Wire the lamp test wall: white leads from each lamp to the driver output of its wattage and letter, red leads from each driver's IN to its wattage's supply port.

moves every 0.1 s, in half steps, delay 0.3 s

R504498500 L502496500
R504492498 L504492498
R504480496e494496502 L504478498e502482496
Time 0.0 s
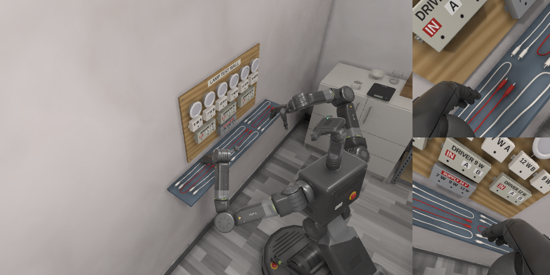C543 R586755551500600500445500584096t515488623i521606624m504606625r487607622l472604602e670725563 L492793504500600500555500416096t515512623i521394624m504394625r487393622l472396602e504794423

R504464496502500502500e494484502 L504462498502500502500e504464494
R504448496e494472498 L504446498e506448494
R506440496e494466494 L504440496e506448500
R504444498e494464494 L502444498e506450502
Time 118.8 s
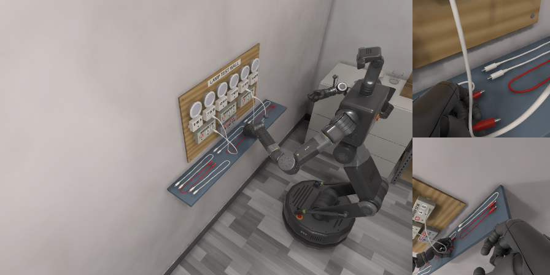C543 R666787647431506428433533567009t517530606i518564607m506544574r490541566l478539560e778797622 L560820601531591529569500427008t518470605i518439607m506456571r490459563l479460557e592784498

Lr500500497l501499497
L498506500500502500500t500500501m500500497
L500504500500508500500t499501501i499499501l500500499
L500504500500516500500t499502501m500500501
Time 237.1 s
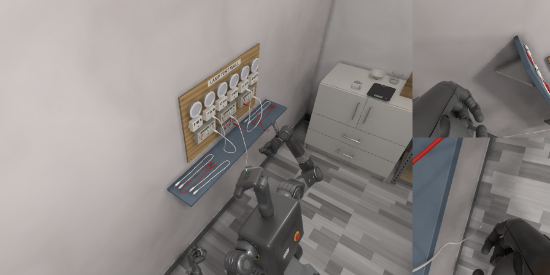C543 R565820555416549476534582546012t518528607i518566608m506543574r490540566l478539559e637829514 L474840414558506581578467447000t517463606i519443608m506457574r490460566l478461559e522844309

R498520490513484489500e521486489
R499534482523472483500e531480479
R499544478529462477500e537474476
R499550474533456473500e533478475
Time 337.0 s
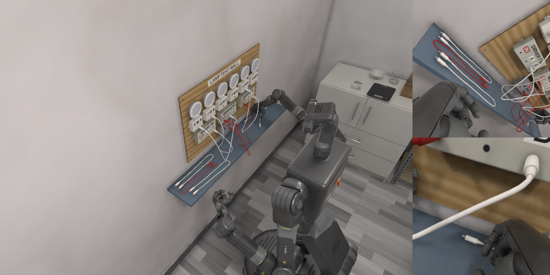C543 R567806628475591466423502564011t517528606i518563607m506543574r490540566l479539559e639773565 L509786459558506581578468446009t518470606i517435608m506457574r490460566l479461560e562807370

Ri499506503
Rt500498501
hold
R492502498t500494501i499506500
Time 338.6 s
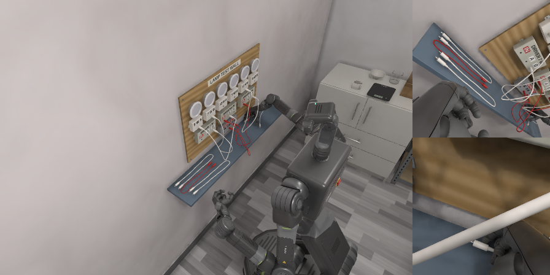C543 R559815627474591466423502564056t516498625i515596625m507543574r490541566l479539560e631774564 L509786459558506581578468446009t518470606i517435608m506457574r490460566l479461560e562807370

R533500471
R517500483i499498501
R494500504i499497501
R471500521
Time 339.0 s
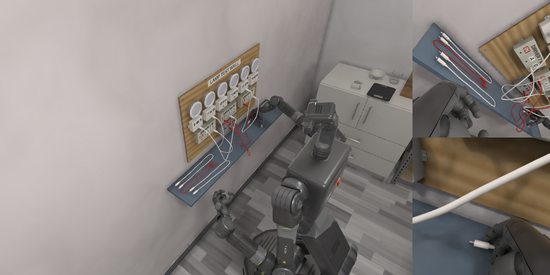C543 R565815623474591467423501564057t516498625i515597625m507543574r490541566l479539560e639778562 L509786459558506581578468446009t518470606i517435608m506457574r490460566l479461560e562807370

R461502528
R467502523
R481502513i500501500
hold
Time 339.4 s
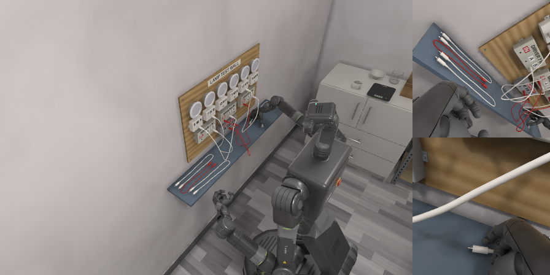C543 R563815624474591467423501564056t515498625i515594626m507543574r490541566l479539560e640778562 L509786459558506581578468446009t518470606i517435608m506457574r490460566l479461560e562807370

Ri500502500
hold
R498502500500498498500t500502500i500501499
R496504506500486500500t500506499i500494497
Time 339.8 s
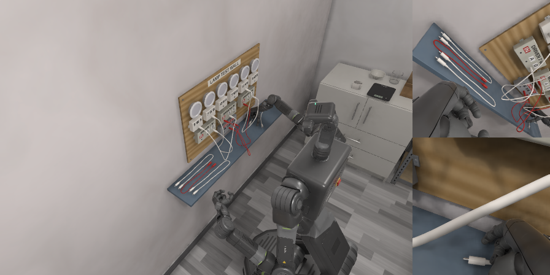C543 R560815626474590466423501564056t515498625i515594626m507543574r490541566l479539560e634776563 L509786459558506581578468446009t518470606i517435608m506457574r490460566l479461560e562807370

R492504510500474500500t500509494i500491492
R488506509500466500500t500512487i500487486
R488508507502466502500t499513484i500488485
R490504502502476502500t500511488i501490490
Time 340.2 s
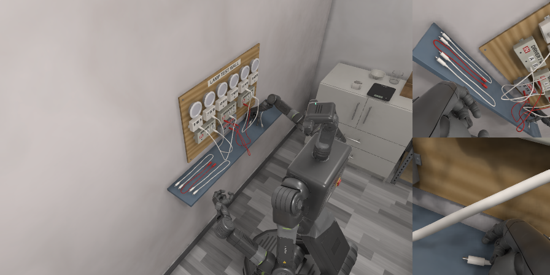C543 R560815627475591466421501561053t515500624i516594625m507543574r490541566l479539560e632775564 L509786459558506581578468446009t518470606i517435608m506457574r490460566l479461560e562807370

R490502500t501512494i501492496
R490502496t501510498i501494499
R492506496t502511499i501495500
R496508494t501507499i501495500
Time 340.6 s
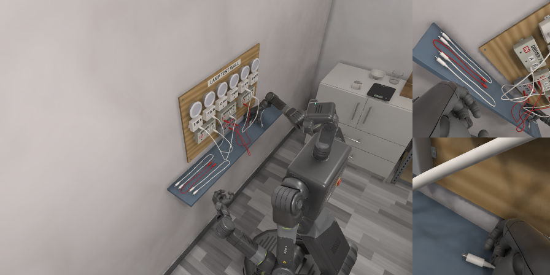C543 R559817628481590462410500544026t516517608i516574608m507543574r490541566l479539560e620765567 L509786459558506581578468446009t518470606i517435608m506457574r490460566l479461560e562807370

R498510496t500502500i500499500
R500508498t499500498i501492497m499500499r500500499l500500499
R502504500t499496500i500498500m499500500r499500500l500500499
Rt500501501l501500500
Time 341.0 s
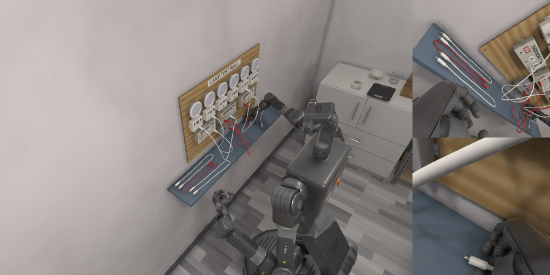C543 R558819627482591462410500543011t518529606i518567608m507543574r490541566l479539560e618764567 L509786459558506581578468446009t518470606i517435608m506457574r490460566l479461560e562807370

R502502502t500505500i501496499m500501500r500500499l500500499
Rt501512496i502489495m500500497r500500497l500500497
Rt500513494i502487493l501500497
Rt499496502i499505502m500500502r500500501l500500502
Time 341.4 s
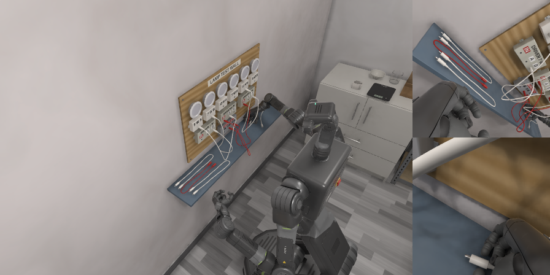C543 R558819627482591462410500543009t518529606i518563607m506543574r490540566l479539559e618764567 L509786459558506581578468446009t518470606i517435608m506457574r490460566l479461560e562807370

Rt499494503i499508503m500500502l500500502
Rt498493504i498509504m500500502
Rt499494503i499507503m500500501r500500501l500500501
Rt499495502i499504502
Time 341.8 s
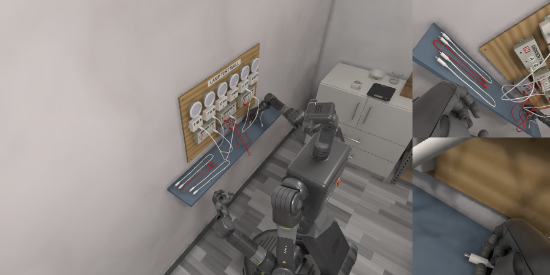C543 R558820627482591462410500543000t518535604i519558605m506543572r490540564l479539557e617763567 L509786459558506581578468446009t518470606i517435608m506457574r490460566l479461560e562807370

R500500500t499495502
hold
Ri499501501
Rt499499501
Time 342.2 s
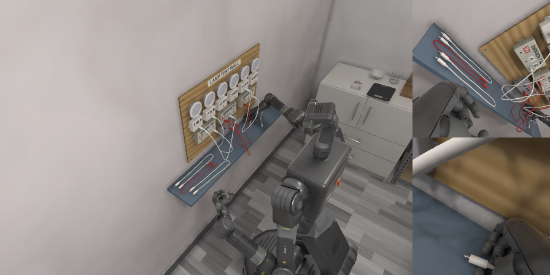C543 R558819627482591462410500543010t518529606i518566608m506543574r490540566l478539560e617763567 L509786459558506581578468446009t518470606i517435608m506457574r490460566l479461560e562807370

Ri500499500
Rt499500500
hold
Rt499501500i500498500
hold
Rt499501499i500498499
Rt499502499
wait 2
Rt500501499
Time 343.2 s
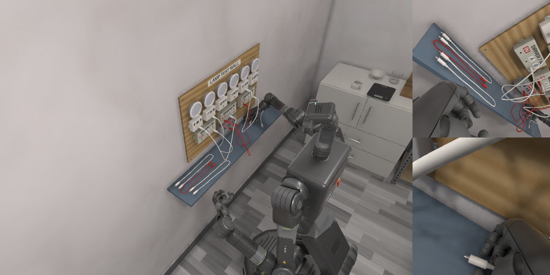C543 R558819627482591462410500543010t517528607i517565608m506543574r490540566l478539560e617763567 L509786459558506581578468446009t518470606i517435608m506457574r490460566l479461560e562807370

hold
hold
Rt500500501
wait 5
Rt501499501
hold
hold
hold
Rt500499501
hold
Ri500499501
Rt499498501
hold
hold
Rt499499500
hold
hold
hold
Ri500500499
hold
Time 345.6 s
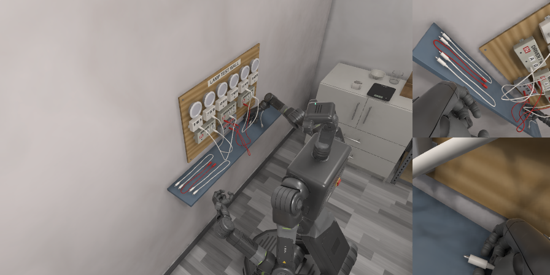C543 R558819627482591462410500543009t518529606i518564608m506543574r490540566l478539560e617763567 L509786459558506581578468446009t518470606i517435608m506457574r490460566l479461560e562807370

Ri500501499
hold
Rt499500500
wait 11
Rt500500501
hold
hold
hold
hold
hold
Rt499500500
hold
R502486496
R510462490
R515450487
R511464488
Rt501500500
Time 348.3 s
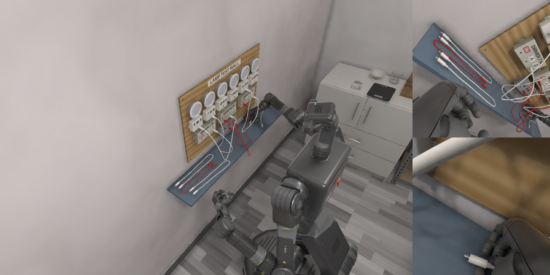C543 R558819627482591462410501543009t517530606i518564607m506543574r490540566l478539560e618764567 L509786459558506581578468446009t518470606i517435608m506457574r490460566l479461560e562807370

hold
hold
hold
R500498498
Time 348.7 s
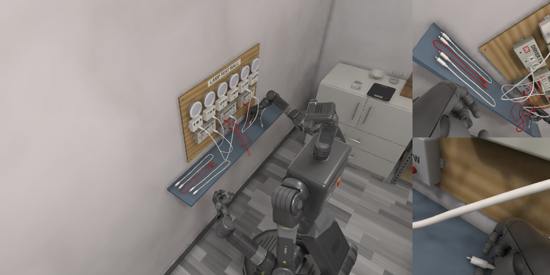C543 R561812625482591462410500543009t517530606i518564607m506543574r490540566l478539560e625769567 L509786459558506581578468446009t518470606i517435608m506457574r490460566l479461560e562807370

hold
hold
hold
hold
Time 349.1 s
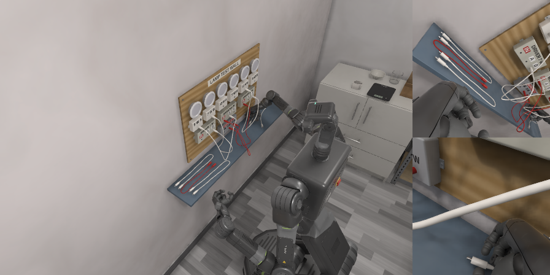C543 R560813625482591462410500543009t518530606i518564607m506543574r490540566l478539560e625768567 L509786459558506581578468446009t518470606i517435608m506457574r490460566l479461560e562807370

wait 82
R496502502
R494506502
R492510504500498500500
R492510504
R492510506
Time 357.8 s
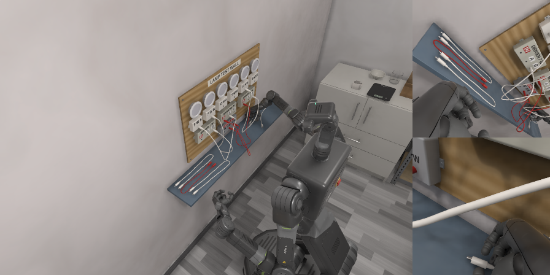C543 R560813626482591462410500543009t518530606i518564607m506543574r490540566l478539560e625768567 L509786459558506581578468446009t518470606i517435608m506457574r490460566l479461560e562807370

R492514504
R494522504
R496528502
R498522502
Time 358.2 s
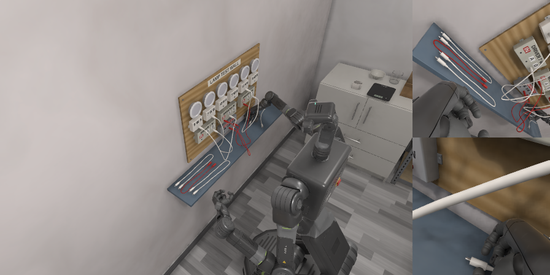C543 R559815626482591461409500542009t518530606i518564607m506543574r490540566l478539560e621766567 L509786459558506581578468446009t518470606i517435608m506457574r490460566l479461560e562807370

R498508500
Rt499500500
Ri500500501
Ri500499501
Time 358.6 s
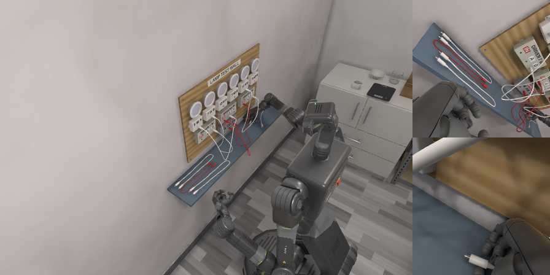C543 R558819627482590461409500542009t519530606i518564607m506543574r490540566l478539560e616762567 L509786459558506581578468446009t518470606i517435608m506457574r490460566l479461560e562807370

Rt499505501i500496501
Ri500495500
Ri500495500
Ri501495500
Ri501495500
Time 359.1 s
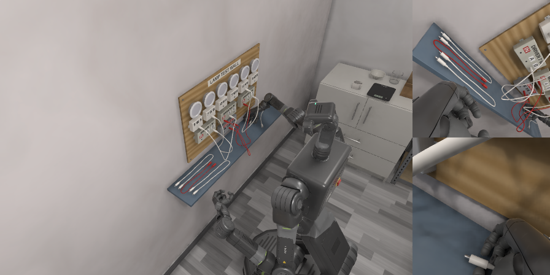C543 R558819627482591462409500542008t518531606i518563608m506543574r490540566l478539560e616762567 L509786459558506581578468446009t518470606i517435608m506457574r490460566l479461560e562807370

Rt499502500i500499500
Rt500505496i501494496m500500499r500500499l501500499
Rt501513492i502488492m500500497r500500497l501500497
Rt502518489i504482488
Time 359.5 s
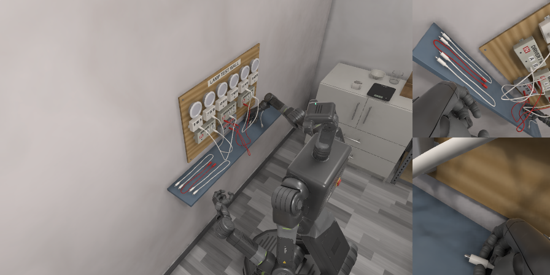C543 R558819627482591462409500542001t518534607i519558608m506543574r490540566l478539560e616762567 L509786459558506581578468446009t518470606i517435608m506457574r490460566l479461560e562807370

Rt502517490i503483489m500500497r500500497l501500497
Rt502519489i502482488m500500497r500500497l501501497
R500502500m500500497
Rm500500497r500500497l500500498
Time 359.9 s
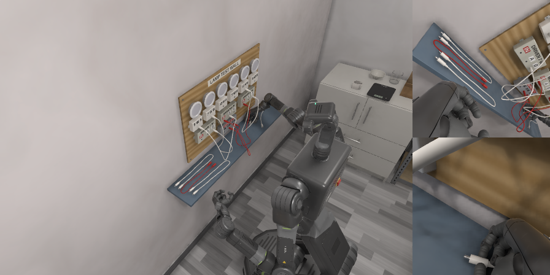C543 R558820627482591462409500542000t518536605i521557607m506543572r490540564l479539557e616762567 L509786459558506581578468446009t518470606i517435608m506457574r490460566l479461560e562807370

R500502500500500500500m500500497l500500498
Rm500500497r500501497l500500498
hold
Ri504482488m500501497r500501498l500501498
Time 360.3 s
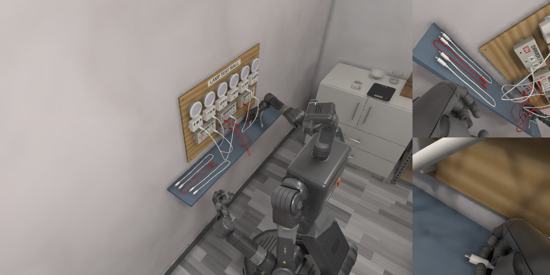C543 R558820627482591462409500542000t518536605i519556607m506543568r490540560l479540554e616762568 L509786459558506581578468446009t518470606i517435608m506457574r490460566l479461560e562807370

hold
hold
R506484494m500501499r499501499l500501499
R513464489
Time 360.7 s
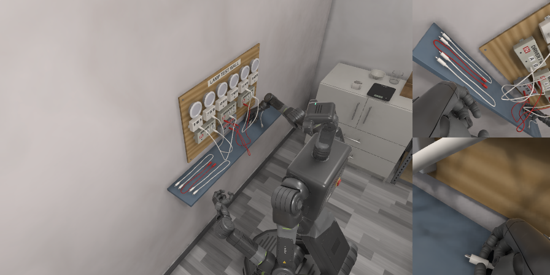C543 R558819627482591462409500542000t518536606i519556607m506544564r490541557l479540552e616762568 L509786459558506581578468446009t518470606i517435608m506457574r490460566l479461560e562807370

R517454487t502516491i503484490r500501499
R511468488t502514492i503486491r500502499
Rt502515491i503485490
Rt502511494i502489493m500500499
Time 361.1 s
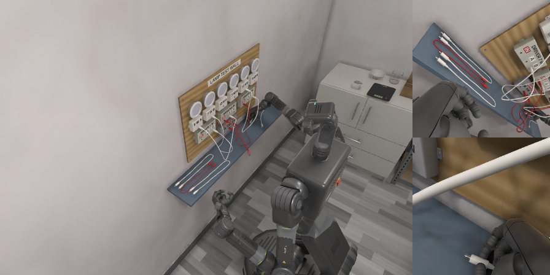C543 R559817626482591462409500542000t518536606i519556608m506545563r490542556l478541551e621766567 L509786459558506581578468446009t518470606i517435608m506457574r490460566l479461560e562807370

R498498500t501508496i501492495
hold
hold
R517486481492508500500m500500501
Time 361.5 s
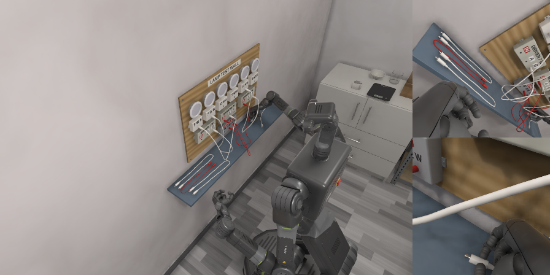C543 R560813625482591462409500542000t518536606i519556608m506545562r490544556l478542550e625769566 L509786459558506581578468446009t518470606i517435608m506457574r490460566l479461560e562807370

R534472461484516497500
R553454442476528493500
R557444434468536491500t501510494i502490494
R553446438462544490500t502512493i503488492e597514480
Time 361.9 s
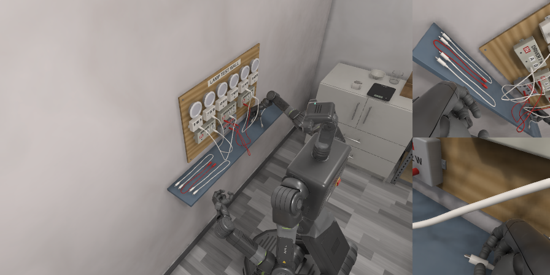C543 R562812623481589459411501545000t518536606i519556608m506545562r490544556l478542550e626770566 L509786459558506581578468446009t518470606i517435608m506457574r490460566l479461560e562807370

R542452450458546490500t502514492i503486491
R532456459458548490500t502516491i504485490
R530456463456548490500t502518489i504483488
R525454467456546488500t502519488i504482487
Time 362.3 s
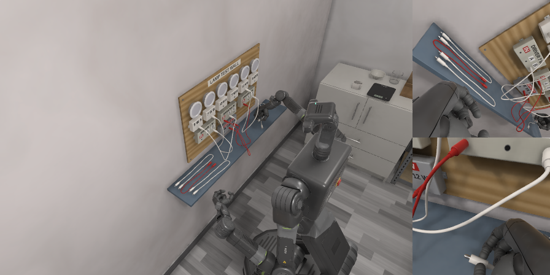C543 R572802611474581448425517564000t518536606i519556608m506545563r490544556l478542550e646777562 L509786459558506581578468446009t518470606i517435608m506457574r490460566l479461560e562807370

R523450473458546490500t502520488i504481487
R515448479458546490500
R511448484458548488500t502518489i504482488
R504446490458546488500t501515491i503485490
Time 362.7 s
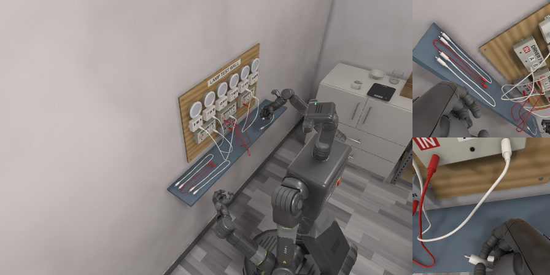C543 R578793604461567437450542576000t518536606i519556608m506545563r490544556l478542550e657776560 L509786459558506581578468446009t518470606i517435608m506457574r490460566l479461560e562807370

R498444496458546488500t501511494i502488493m500500499
R492444502458546490500t501509495i502490494
R488442505458548488500
R486442507458548488500
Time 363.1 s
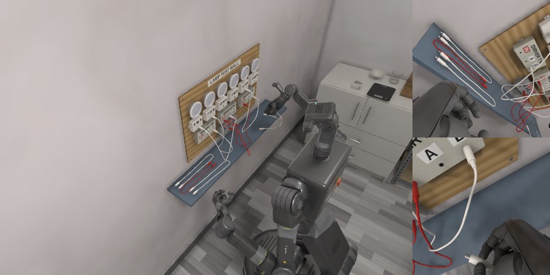C543 R579782601445553436478565573000t518536606i519556608m506545563r490544556l478542550e661772560 L509786459558506581578468446009t518470606i517435608m506457574r490460566l479461560e562807370

R486440507458548488500e489460524
R484444509460546490500e493456522
R479452517462544490500t501510495i502489494m500500501e489452524
R458470536468536493500t502512493i503488492e453464526
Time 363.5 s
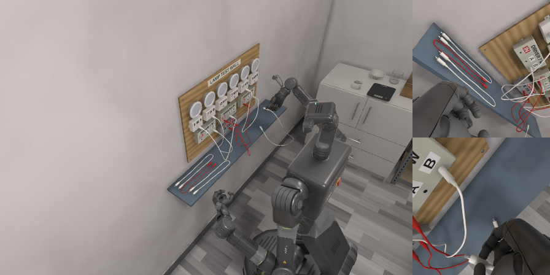C543 R577771603429541443504583555000t518536606i519556608m506545562r490544556l478542550e657768564 L509786459558506581578468446009t518470606i517435608m506457574r490460566l479461560e562807370

R437490557478524495500t501510495i502489494
R429512565490512498500t502512493i503488492
R435530561t501514492i503486491
R452540550t502516491i504484489
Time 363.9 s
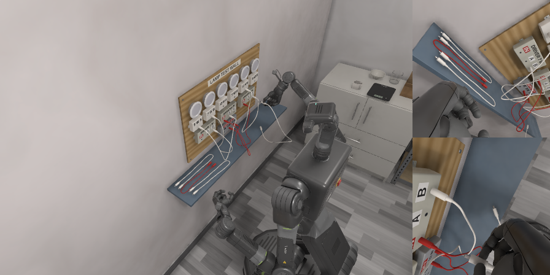C543 R571763608417534455521593531000t518536606i519556608m506545563r490544556l478542550e654760568 L509786459558506581578468446009t518470606i517435608m506457574r490460566l479461560e562807370

R466538539t502518489i504482487
R483524521t502520487i505480486
R492510508t501517490i503484489
Rt501514492i503486491m500500499
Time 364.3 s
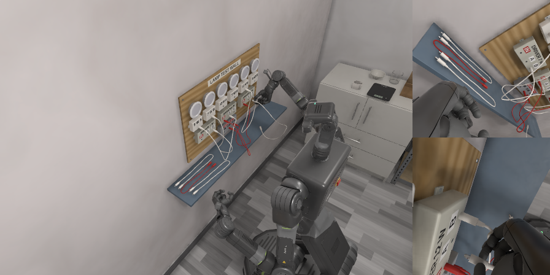C543 R560769619416533457523593528000t518536606i519556608m506545563r490544556l478542550e637757571 L509786459558506581578468446009t518470606i517435608m506457574r490460566l479461560e562807370

Rt500510495i502490494
hold
Rt501510495
Rm500500501
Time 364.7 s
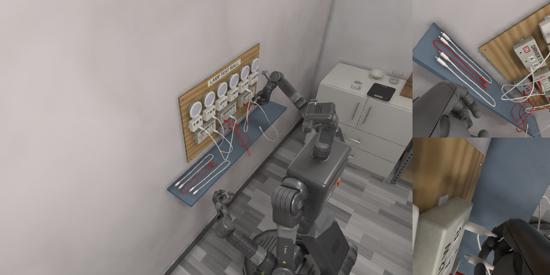C543 R559771621416533457523593528000t518536606i519556608m506545562r490544556l478542550e634757572 L509786459558506581578468446009t518470606i517435608m506457574r490460566l479461560e562807370

hold
hold
hold
hold
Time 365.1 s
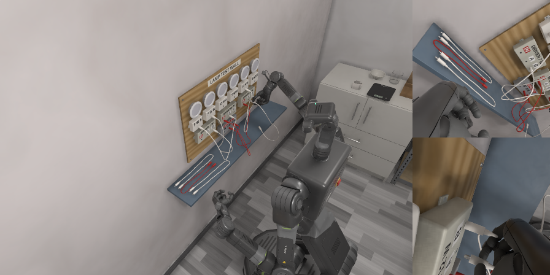C543 R559771621416533457523593528000t518536606i519556608m506545562r490544556l478542550e634757572 L509786459558506581578468446009t518470606i517435608m506457574r490460566l479461560e562807370

hold
hold
hold
hold
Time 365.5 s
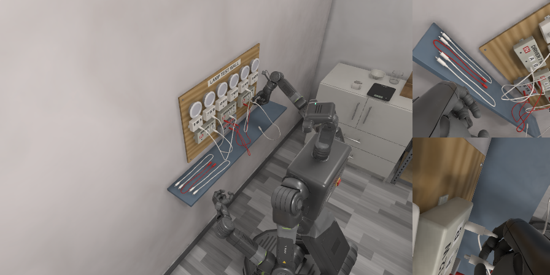C543 R559771621416533457523593528000t518536606i519556608m506545563r490544556l478542550e634757572 L509786459558506581578468446009t518470606i517435608m506457574r490460566l479461560e562807370

hold
hold
hold
hold
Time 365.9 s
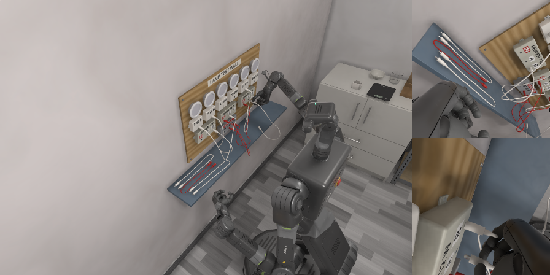C543 R559771621416533457523593528000t518536606i519556608m506545563r490544556l478542550e634757572 L509786459558506581578468446009t518470606i517435608m506457574r490460566l479461560e562807370

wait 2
R492500508498500500500
R485500515498502500500
R481498515
R485498511500504500500t501511494i502489493
R490498506502510502500t501510495i502490494
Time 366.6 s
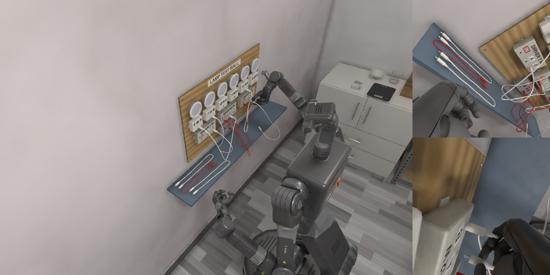C543 R558771622416533457523593527000t518536606i519556608m506545563r490544556l478542550e633756572 L509786459558506581578468446009t518470606i517435608m506457574r490460566l479461560e562807370

R494496504504516504500t501511494i501488493
R492492504504512504500t502513493i499486492
R488494505t503515491i503485490
R482494509t503517490i503483488
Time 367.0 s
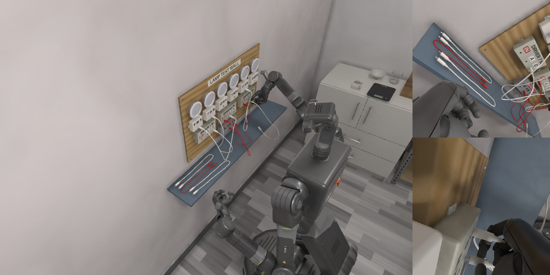C543 R556771624414533461523594526000t516536606i520556609m506545563r490544556l478542550e630755572 L509786459558506581578468446009t518470606i517435608m506457574r490460566l479461560e562807370

R479492511t504518489i503481487
R482494509t505520487i505479485
R484494507
hold
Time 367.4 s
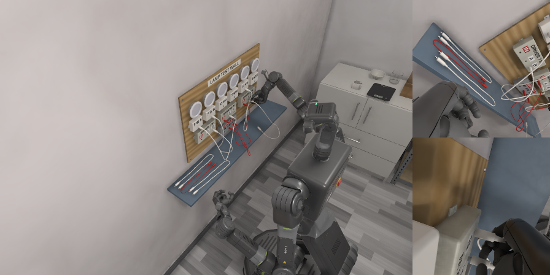C543 R555771625412532465524594526000t516536606i519556609m506545563r490544556l478542550e631756572 L509786459558506581578468446009t518470606i517435608m506457574r490460566l479461560e562807370

hold
R488496505502500500500
hold
hold
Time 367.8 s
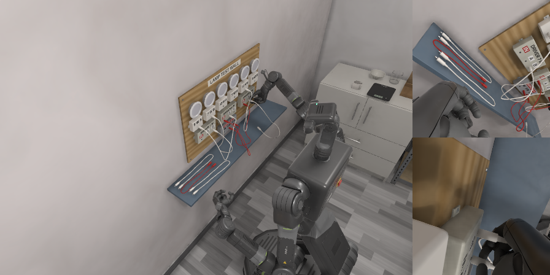C543 R554770626412532465524594526000t516537606i518556609m506545563r490544556l478542550e629755572 L509786459558506581578468446009t518470606i517435608m506457574r490460566l479461560e562807370

hold
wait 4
R496496498
R502498494
hold
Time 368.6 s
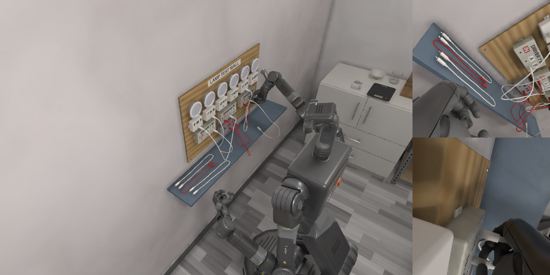C543 R554770626412532466524593526000t516537606i518556609m506545563r490544556l478542550e629755572 L509786459558506581578468446009t518470606i517435608m506457574r490460566l479461560e562807370

hold
hold
hold
hold
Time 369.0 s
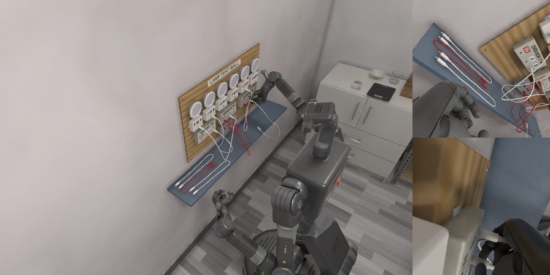C543 R554771626412532466524593527000t517536606i518556609m506545563r490544556l478542550e631756572 L509786459558506581578468446009t518470606i517435608m506457574r490460566l479461560e562807370

Rt503518489i504482487m500500501r500499501l500500501
Rt502509495i502491493m500499505r500498503l500500503
Rt501498499i500503498m500501507r500499505l501498507
Rt500494501i499508499m500499509r500498506l501498505
Rt500492502i499509499m500499507r500499504
Rt499494501m500499506l500500502
Rt500498499i500502500m500500504r500500502l500500502
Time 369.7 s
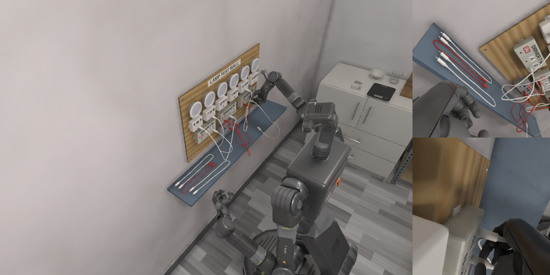C543 R554771626412532465524593527000t518536606i518557608m506544567r490542559l478541554e631756572 L509786459558506581578468446009t518470606i517435608m506457574r490460566l479461560e562807370

Rt500501499r500500502
R510498498i500499501r500500502l500500501
R530496497r500500502l501500501
R552488490i500499500m499500500
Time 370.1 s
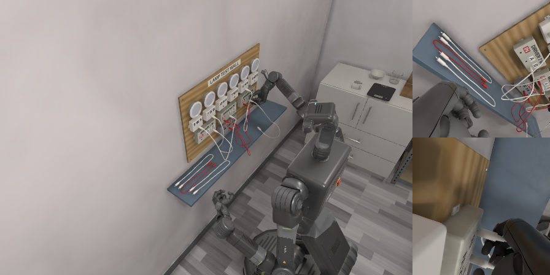C543 R554770625412532465524593527010t517529606i518565607m506543576r490541563l478540558e631756572 L509786459558506581578468446009t518470606i517435608m506457574r490460566l479461560e562807370

R567476479m500500498
R572468459504500496500
R571466439513502489500
R557476424525502475500e601494480
